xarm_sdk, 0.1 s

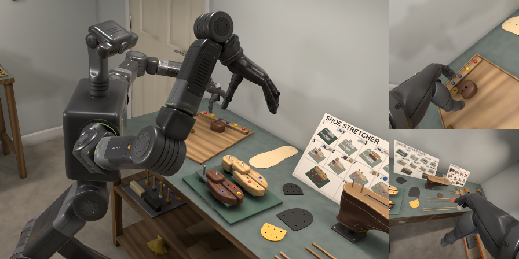R 421 -304 579, 0 0 -100, 100 0 0, 96, tips 15 -12 123, 21 106 124, 4 106 125, -13 107 122, -28 104 102. L 471 617 129, 0 1 -100, -83 -57 0, 66, tips 15 -6 124, 23 -87 125, 7 -87 126, -10 -40 66, -21 -39 59. Base. Camera 212 -1266 1022, 7 88 -47, 100 -5 6
right.set_servo_cartesian([421.3, -304.5, 579.3, -180.0, 0.1, 90.1])
right.set_gripper_position(850)
right.move_thumb(15.0, -12.0, 123.1)
right.move_index(21.1, 105.6, 124.2)
right.move_middle(4.0, 106.3, 125.3)
right.move_ring(-12.5, 106.7, 121.6)
right.move_little(-28.1, 104.4, 102.2)
left.set_servo_cartesian([470.9, 617.2, 128.5, -179.9, 0.6, -55.6])
left.set_gripper_position(585)
left.move_thumb(14.5, -6.1, 124.4)
left.move_index(23.1, -87.1, 125.4)
left.move_middle(6.5, -87.3, 125.6)
left.move_ring(-9.9, -40.1, 66.0)
left.move_little(-21.2, -39.0, 59.3)
base.move(0.0, 0.0, 0.0)

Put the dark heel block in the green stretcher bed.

right.set_servo_cartesian([421.7, -304.8, 578.8, -179.9, 0.1, 90.0])
left.set_servo_cartesian([469.6, 639.0, 94.1, -180.0, 0.0, -44.6])
left.set_gripper_position(588)
left.move_thumb(14.6, -6.4, 124.4)
left.move_index(23.1, -87.3, 125.4)
left.move_middle(6.5, -87.4, 125.7)
left.move_ring(-10.0, -40.7, 65.5)
left.move_little(-21.0, -39.6, 58.5)
